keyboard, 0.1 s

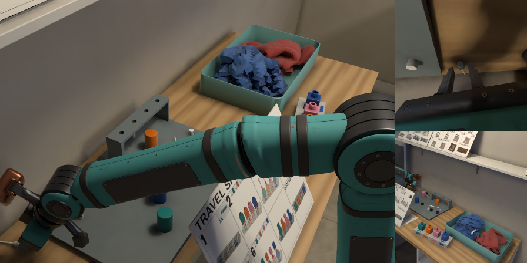R -341 791 565, -55 83 10, -17 0 -99, 31. Base. Camera 824, 3 63 78, 100 -5 0

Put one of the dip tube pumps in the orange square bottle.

> f3
